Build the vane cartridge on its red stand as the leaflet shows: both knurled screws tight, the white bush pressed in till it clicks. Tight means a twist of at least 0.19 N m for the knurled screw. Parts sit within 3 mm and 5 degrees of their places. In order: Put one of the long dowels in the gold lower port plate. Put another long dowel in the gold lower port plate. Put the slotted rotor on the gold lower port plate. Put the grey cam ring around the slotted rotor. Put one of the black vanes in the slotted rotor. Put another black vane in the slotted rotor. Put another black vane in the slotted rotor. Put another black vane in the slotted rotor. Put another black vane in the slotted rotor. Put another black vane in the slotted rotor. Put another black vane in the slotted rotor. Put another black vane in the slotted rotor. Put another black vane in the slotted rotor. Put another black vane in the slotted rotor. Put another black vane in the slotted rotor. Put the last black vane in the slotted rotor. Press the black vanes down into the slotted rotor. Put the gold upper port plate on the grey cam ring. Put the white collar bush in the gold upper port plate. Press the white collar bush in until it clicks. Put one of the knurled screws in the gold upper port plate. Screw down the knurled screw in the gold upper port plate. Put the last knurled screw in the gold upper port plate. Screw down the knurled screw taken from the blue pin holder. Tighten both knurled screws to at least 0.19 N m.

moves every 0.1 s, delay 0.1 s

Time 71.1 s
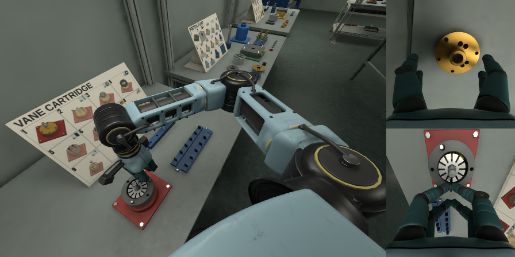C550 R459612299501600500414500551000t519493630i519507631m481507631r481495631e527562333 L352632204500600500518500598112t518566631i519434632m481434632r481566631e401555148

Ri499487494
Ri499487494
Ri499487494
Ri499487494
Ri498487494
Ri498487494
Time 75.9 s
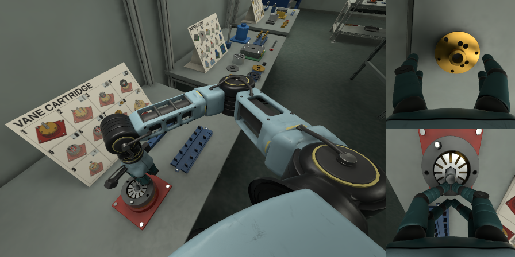C550 R459620299500600500414500551000t519493631i519508631m481507631r481495631e528565333 L352632204500600500518500598112t518566631i519434632m481434632r481566631e401555148

Rt500493500i500506500m500506500r500493500
Rt499493500r500493500
Rt499496500i500503500m500504500
Rr500497500
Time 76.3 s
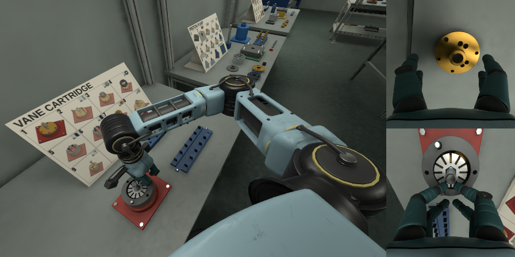C550 R459620299500600500414500551011t519487631i519514631m481512631r481489631e528565333 L352632204500600500518500598112t518566631i519434632m481434632r481566631e401555148

R502495500
R502488500
R504478503500503500500
R508470508499509500500
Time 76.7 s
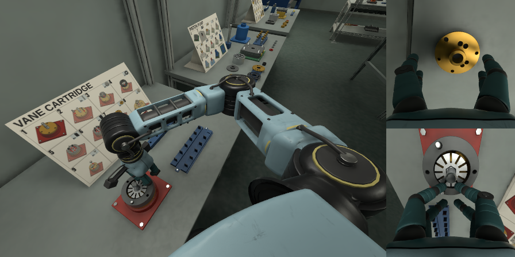C550 R459618299500600500414500551013t518485631i519515631m481514631r481486631e528564333 L352632204500600500518500598112t518566631i519434632m481434632r481566631e401555148

R517474521499518500500
R530489536500527500500
R540505549500533500500
R546515555500537500500
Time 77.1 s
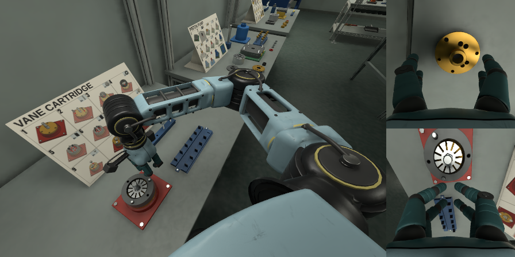C550 R463610305500600500424500565013t518485631i519515631m481514631r481486631e535561335 L352632204500600501518499598112t518566631i519434632m481434632r481566631e401555148

R547517557500538500500
R547517558500539499500
R547517558501538499500
R547518558501538499500
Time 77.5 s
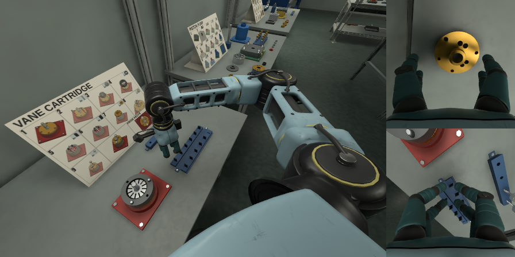C550 R478616324499600499458500591013t518485631i519515631m481514631r481486631e555562334 L352632203500600501518500598112t518566631i519434632m481434632r481566631e401555148

R547518558501538500500
R547518558501538500500
R547517557501538500500
R546517556501537499500
